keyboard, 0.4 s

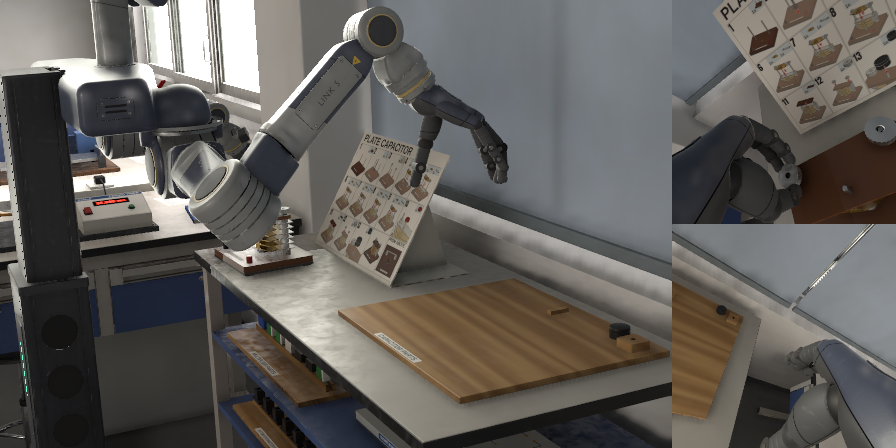R 156 291 1430, 0 100 0, 99 0 15, 96, tips 15 -12 123, 21 106 124, 4 106 125, -13 107 122, -28 104 102. L -194 514 2372, 0 100 -1, -85 -1 -52, 21, tips 16 -28 124, 24 -64 126, 6 -64 125, -10 -41 57, -22 -41 52. Base. Camera 651, -1 24 97, 100 5 0

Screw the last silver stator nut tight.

L> f1 e32 x15 ring 0 -1 -1 little 0 -1 -1
